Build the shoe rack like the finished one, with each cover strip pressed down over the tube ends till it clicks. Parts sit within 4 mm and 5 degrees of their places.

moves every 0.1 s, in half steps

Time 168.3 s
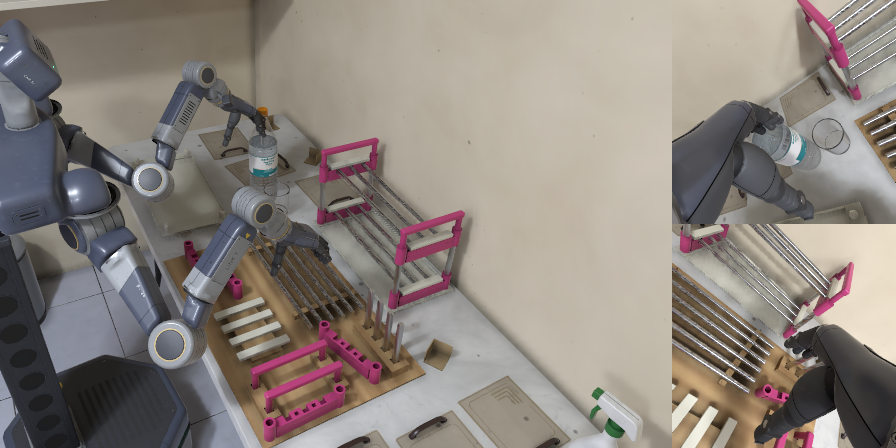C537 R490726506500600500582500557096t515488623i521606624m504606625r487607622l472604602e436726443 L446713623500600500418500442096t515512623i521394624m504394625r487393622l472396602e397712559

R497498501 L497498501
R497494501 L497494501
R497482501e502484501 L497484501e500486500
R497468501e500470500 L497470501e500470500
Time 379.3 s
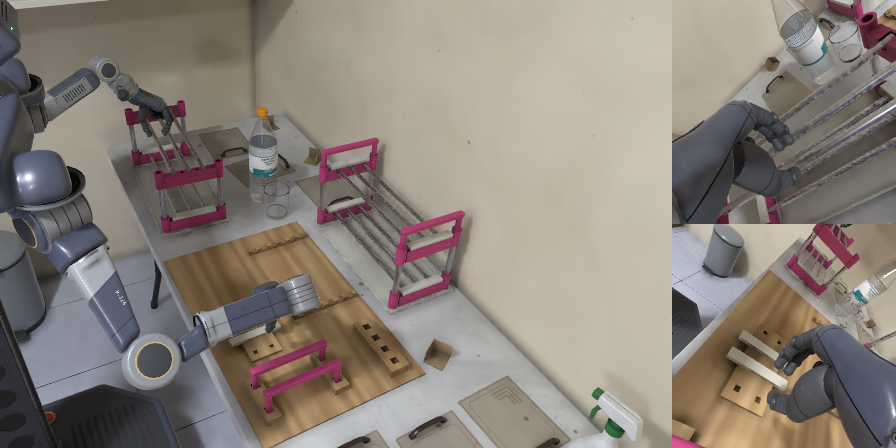C537 R473754486495599509449489585027t515526624i523568625m506568625r490540566l478540559e432708416 L377725646500600500410500457027t515474625i524432625m507432626r490460566l479461560e297704593

B513490499
B526481498
B535474498
B537472498
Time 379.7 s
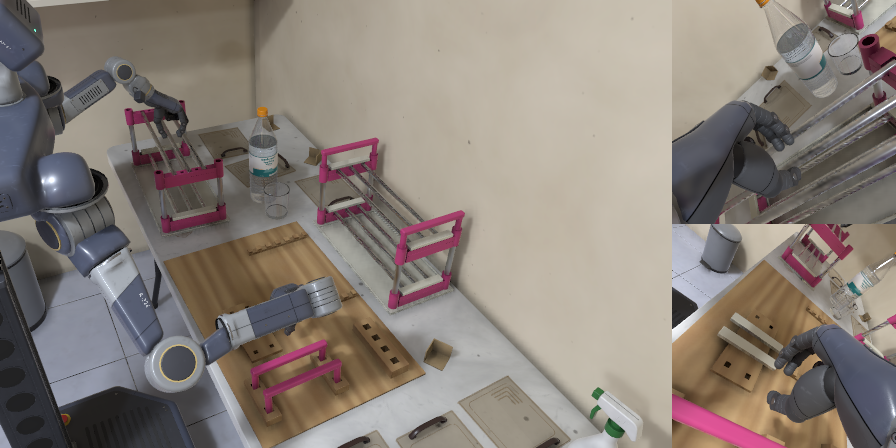C537 R484754485495599509449490585027t515526624i523568625m506568625r490540566l478540559e444708414 L389725645500600500410501457027t515474625i524432625m507432626r490460566l479461560e309704592

B531476499
B520485499
hold
hold
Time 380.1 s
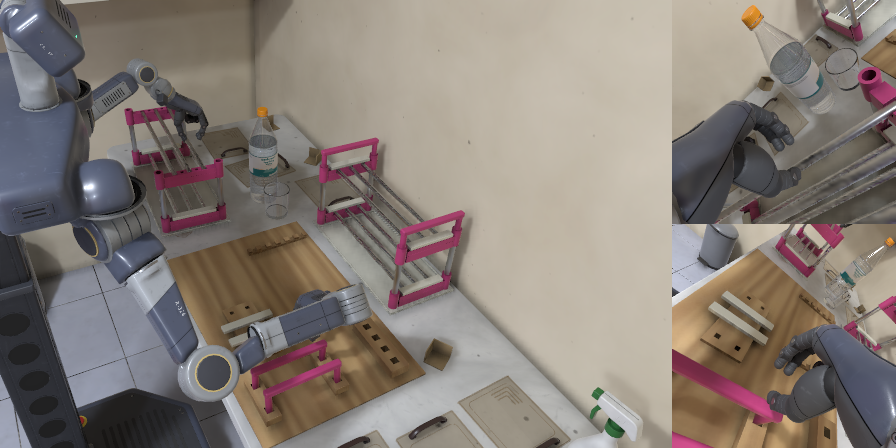C537 R498754482494599509449489586027t515526624i523568625m506568625r490540566l478540559e455708412 L403725643499600501410500457027t515474625i524432625m507432626r490459566l479461560e321704590

hold
hold
hold
hold
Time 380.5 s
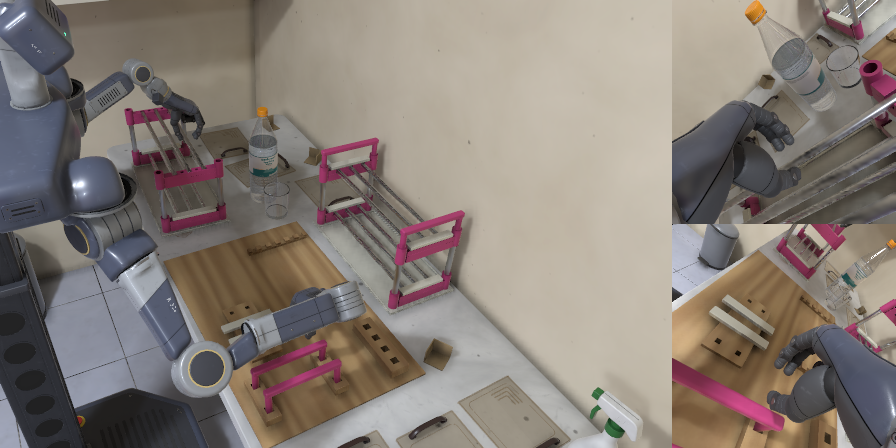C537 R496754483495599509449489586027t515526624i523568625m506568625r490540566l478540559e455708413 L401726643500600500410500457027t515474625i524432625m507432626r490459566l479461560e320704590

hold
hold
hold
hold
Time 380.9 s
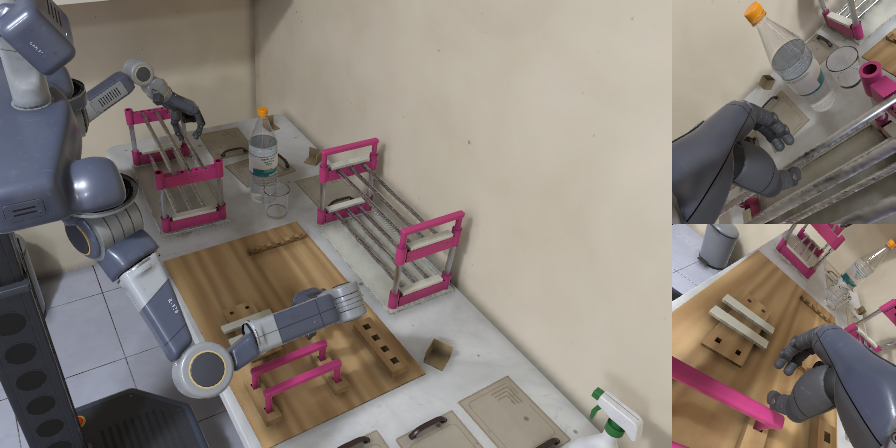C537 R496754483495599509449489586027t515526624i523568625m506568625r490540566l478540559e455708412 L401725643500600500410500457027t515474625i524432625m507432626r490459566l479461560e320704590

Ri500501501
Rt499493501i499508502m499493495
Rt500480502i497522502m499482481
Rt500469500i496531499m499478465
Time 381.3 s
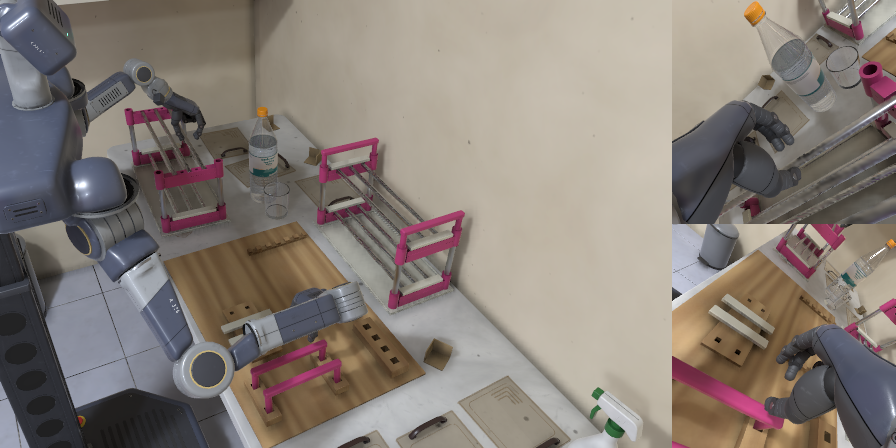C537 R497754483495599509449489586035t515519626i522578627m506559618r490540566l478540559e455708413 L402725643500600500410500457027t515474625i524432625m507432626r490459566l479461560e320704590

Rt500470497i494528496m500485462
Rt500480496i494516496m501494470
Rt500490498
Rm501500493
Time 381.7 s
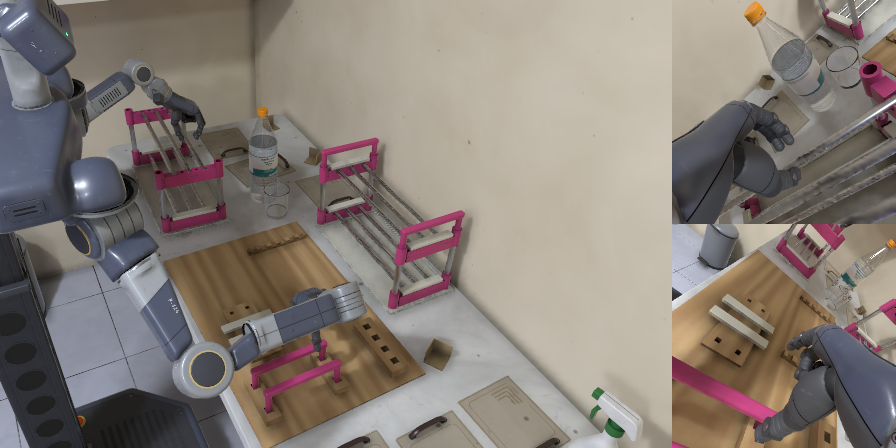C537 R496754483495599509449489586072t515488623i515605624m506544576r490540566l478540559e455708412 L401725643500600500410500457027t515474625i524432625m507432626r490459566l479461560e320704590

Rm500500497
hold
hold
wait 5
R488494503t500512502i500486502 L508490477500508500500
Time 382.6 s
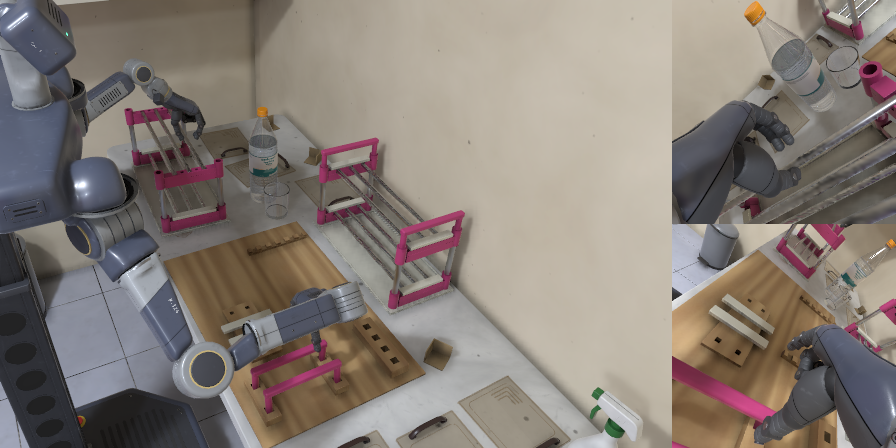C537 R496754483495599509449489586071t515488623i515605624m506544574r490540566l478540559e455708412 L402725643500600500409500458027t515474625i524432625m507432626r490459566l479461560e320704590

R478492510t500516500i500482497 L517482451501518498500
R473490512t500515499i500484495 L526480426501528498500
R473490512t500510494i500487485 L532480413501534498500e502502501
R469496515t500511487i501489486 L537482407501536498500e505500504
